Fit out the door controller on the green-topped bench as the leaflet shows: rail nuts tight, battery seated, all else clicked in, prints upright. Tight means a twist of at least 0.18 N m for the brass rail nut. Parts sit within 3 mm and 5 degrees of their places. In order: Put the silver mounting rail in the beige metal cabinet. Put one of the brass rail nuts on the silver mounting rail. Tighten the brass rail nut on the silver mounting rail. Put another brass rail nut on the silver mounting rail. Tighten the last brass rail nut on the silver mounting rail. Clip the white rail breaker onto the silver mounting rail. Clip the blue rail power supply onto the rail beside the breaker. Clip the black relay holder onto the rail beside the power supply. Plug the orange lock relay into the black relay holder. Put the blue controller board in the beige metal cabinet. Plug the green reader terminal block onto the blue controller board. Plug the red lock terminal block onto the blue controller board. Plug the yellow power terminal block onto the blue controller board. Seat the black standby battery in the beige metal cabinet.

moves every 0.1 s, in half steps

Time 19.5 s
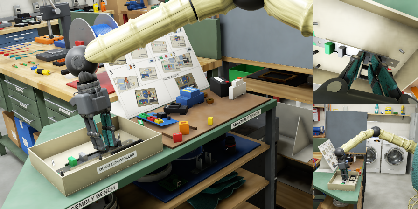C520 R453614489512598485578500562024e559520495

R497506501528500522500
R499506502525500520500
R499506502515500514500
hold
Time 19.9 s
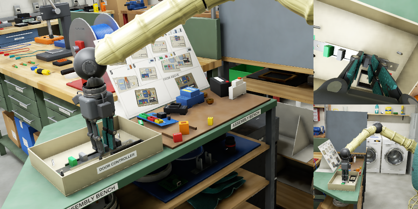C520 R453615489500600500578500563024e563510493

R499502502
hold
R501500498501500498476
Re501504503
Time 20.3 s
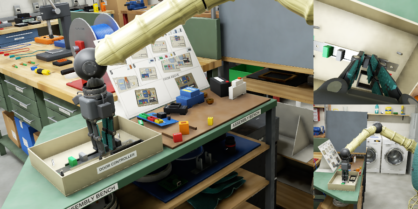C520 R453615489501600500578499563013e563510493

hold
hold
hold
hold
R496474502
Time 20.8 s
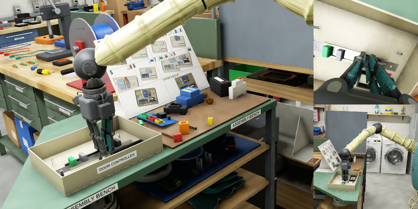C520 R453615489501600500578499562013e563511494

R493454507
R483460520499500502500
R474484534499502502500
R469500542
